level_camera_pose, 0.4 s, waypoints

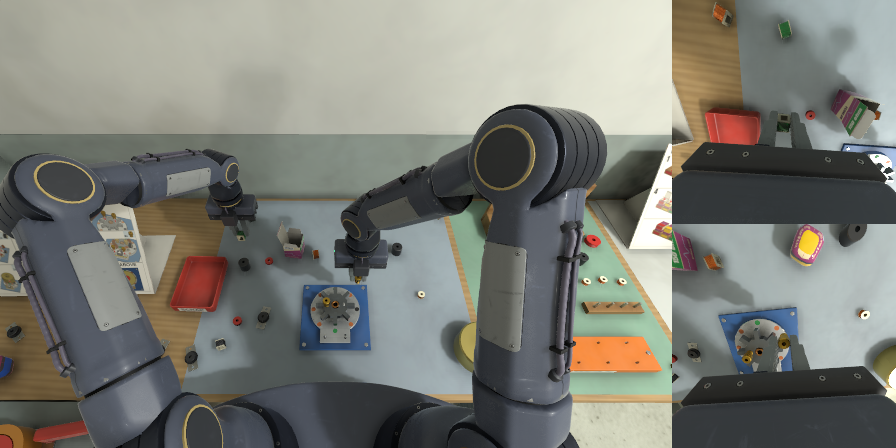R 53 681 373, 0 100 0, 100 0 -1, 17. L -252 690 512, -1 100 -1, 100 1 -1, 18. Base. Head 0 52. Camera 1591, 0 79 61, 100 0 0
R513670343500600500600500499017 L437672378499600499600501499018 B500500500 E500500

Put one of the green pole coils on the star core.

R511670341500600500573500568008 L437673378499600499600501499009
